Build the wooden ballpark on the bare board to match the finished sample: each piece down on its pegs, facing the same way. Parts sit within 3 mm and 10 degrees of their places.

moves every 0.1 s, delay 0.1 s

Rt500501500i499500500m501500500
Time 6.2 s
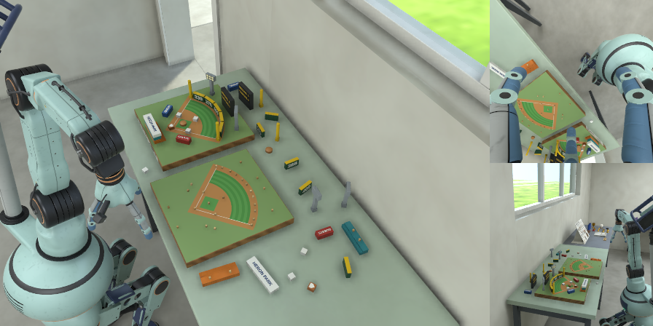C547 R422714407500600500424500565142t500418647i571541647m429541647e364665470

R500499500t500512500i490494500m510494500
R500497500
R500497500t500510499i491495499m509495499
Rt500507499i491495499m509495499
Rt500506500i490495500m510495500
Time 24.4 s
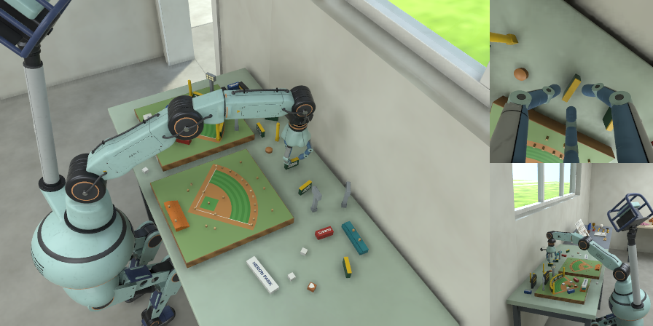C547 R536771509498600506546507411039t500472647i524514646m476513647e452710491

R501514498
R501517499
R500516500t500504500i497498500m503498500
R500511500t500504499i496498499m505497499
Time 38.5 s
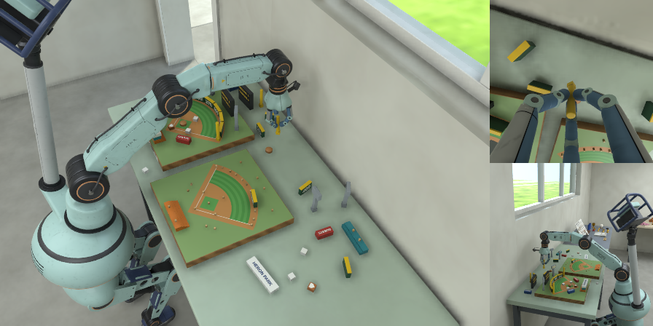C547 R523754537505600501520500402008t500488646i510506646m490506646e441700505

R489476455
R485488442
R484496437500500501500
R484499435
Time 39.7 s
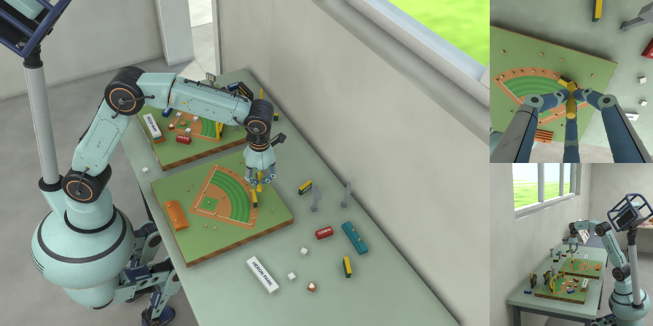C547 R504749459502600501521501402008t500488646i510506646m490506646e419675477

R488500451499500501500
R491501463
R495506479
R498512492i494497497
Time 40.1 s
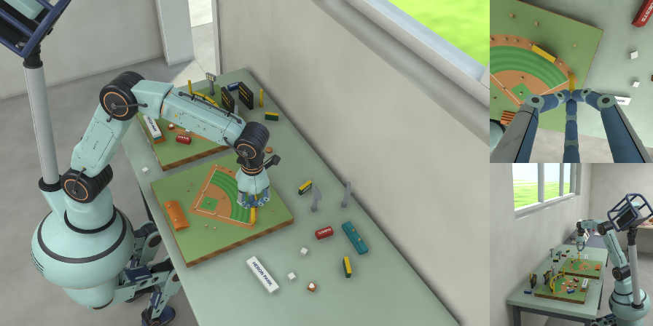C547 R500751442501600501521501402000t500492645i507504644m493504644e419675473

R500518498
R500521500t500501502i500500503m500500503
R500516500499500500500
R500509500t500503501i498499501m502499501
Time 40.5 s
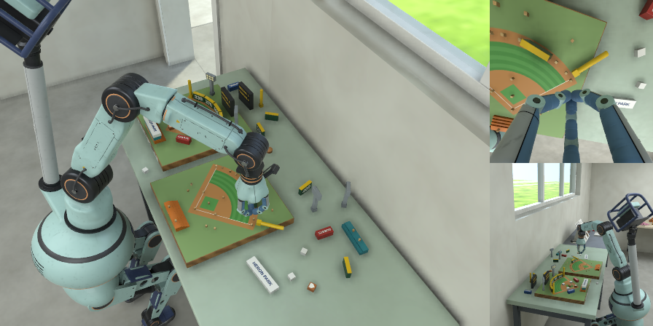C547 R500758442501600500521500402002t500492647i507504647m492504647e421675472

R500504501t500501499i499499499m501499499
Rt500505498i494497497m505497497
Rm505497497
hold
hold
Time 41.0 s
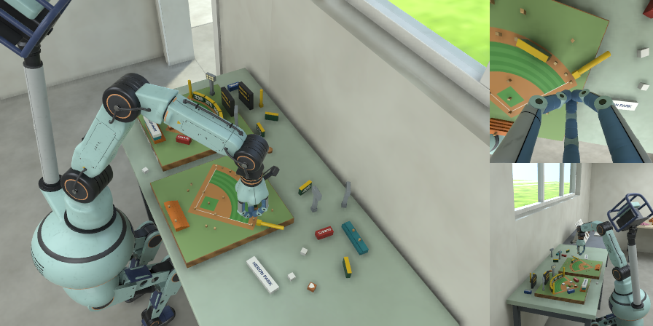C547 R500759442501600500521500402000t500493647i506504647m493504646e421676472

Rt500500498i499499498m502499498
Rt500493500i505503500m495503500
Rt500488500i510506500m490506500
Rt500489501i510506501m490506501
Rt500493500
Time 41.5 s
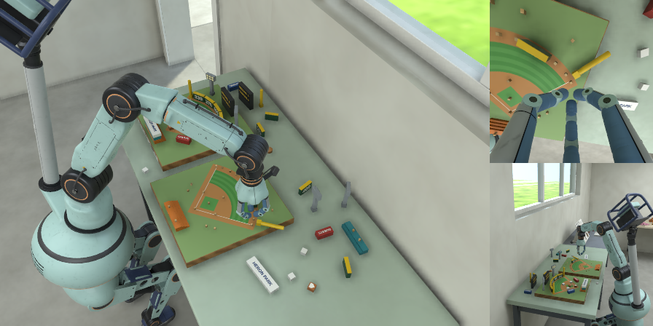C547 R500759442501600500521500402021t500481647i515509647m484509647e421676472

Ri504502500
hold
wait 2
R500495500t500496500i504502500m496502500
R501490500500501500500t500495500
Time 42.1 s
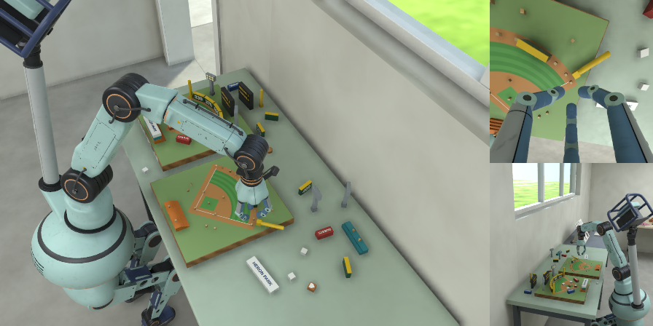C547 R500758442501600500521500402027t500478647i518511647m482511647e421675472

R506491499500504501500i504502500m496502500
R514494497500509503500
R526498495501517505500
R535500494501523507500
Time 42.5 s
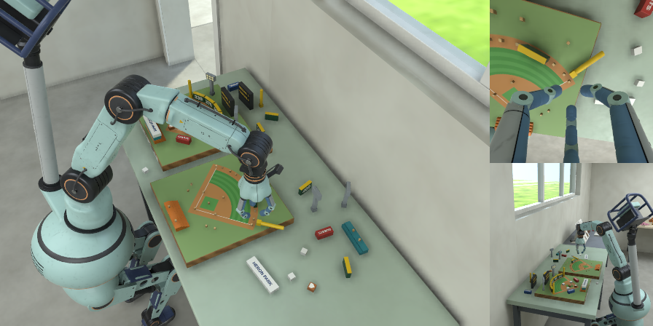C547 R506755441497600501506501400035t500474647i522513647m478513647e427680470

R535501494500524507500
R530503495499521506500
R519508497499513503500
R508514499500506501500
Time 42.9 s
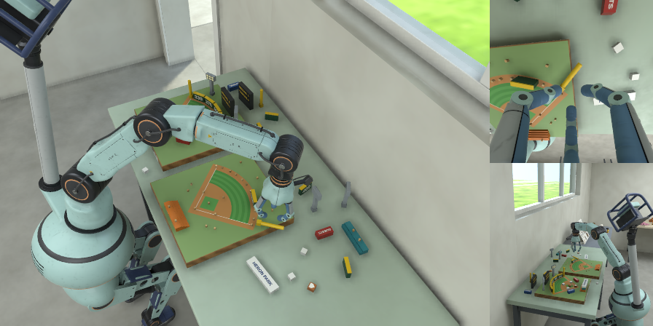C547 R518757439489599502477500403036t500474647i522513647m478513647e442694463

R502519500
R500522500
R500517500
R500508500
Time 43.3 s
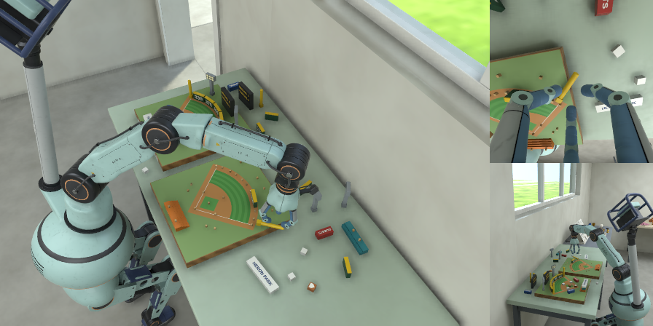C547 R519764439488599503475500403036t500474647i522513647m478513647e443696463

R500503500
R500502500
hold
hold
